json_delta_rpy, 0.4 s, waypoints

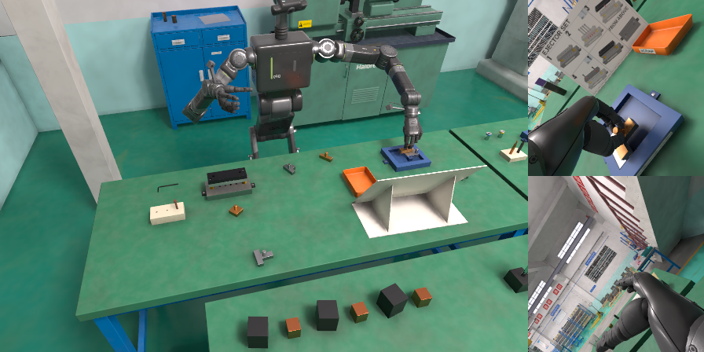R 522 -279 477, 56 82 13, 81 -57 11, 96, tips 15 -12 123, 21 106 124, 4 106 125, -13 107 122, -28 104 102. L 460 518 69, 4 8 -100, -96 28 -2, 5, tips 16 -36 123, 24 -55 125, 6 -57 126, -9 -40 61, -20 -38 54. Base. Camera 1675 -439 1081, -74 15 -65, 21 98 -2

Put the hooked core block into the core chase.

{"right": {"position": {"x": 0.1, "y": 0.1, "z": 0.0}}, "left": {"position": {"x": 0.2, "y": -0.3, "z": -9.4}, "grip": 0.00, "thumb": {"thumb_x": 1.1, "thumb_y": -12.1, "thumb_z": -4.3}, "index": {"index_x": -1.7, "index_y": 6.5, "index_z": -2.4}, "middle": {"middle_x": -0.2, "middle_y": 6.7, "middle_z": -3.6}, "ring": {"ring_x": -0.2, "ring_y": -0.2, "ring_z": 0.6}, "little": {"little_x": 0.2, "little_y": 0.5, "little_z": 0.1}}, "base": {"forward": 0.0, "left": -0.2, "turn_left": 0.0}}
